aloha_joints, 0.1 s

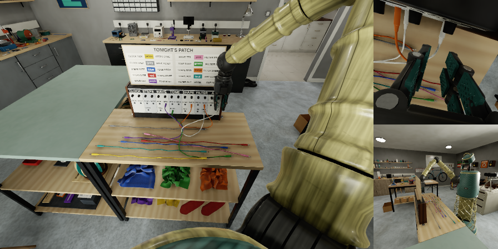R joints 165 40 -20 108 -42 -48 37, 579 -621 152, 1 0 -100, -66 -75 -1, 28. Torso joints 624. Base. Head -37 40. Camera 117 -52 622, 61 -46 -65, -60 -80 0
[2.886, 0.705, -0.355, 1.880, -0.725, -0.845, 0.651, 0.25, 0.624, 0.000, 0.000, 0.000, -0.645, 0.705]

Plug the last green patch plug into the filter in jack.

[2.899, 0.608, -0.424, 1.973, -0.634, -0.756, 0.767, 0.25, 0.624, 0.000, 0.000, 0.000, -0.645, 0.705]
